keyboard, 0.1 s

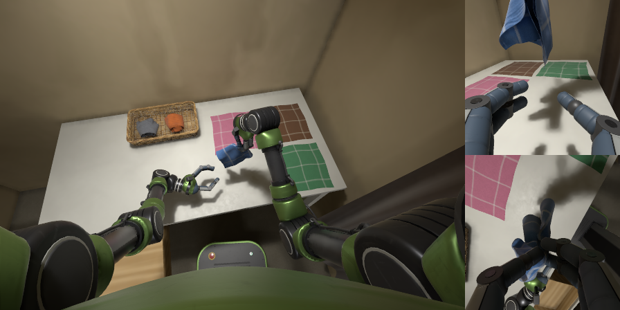R 33 708 419, -7 100 -4, 60 0 -80, 0, tips 0 -6 142, 12 7 145, -12 6 145. L -87 883 364, 88 11 46, 44 17 -88, 38, tips 0 28 146, 12 -27 147, -12 -27 147. Base. Head -3 62. Camera 1814, 0 88 47, 100 0 0

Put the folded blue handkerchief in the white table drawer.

R> r1 w1 L> d3 f2 s1 k1 q3 l2 x1
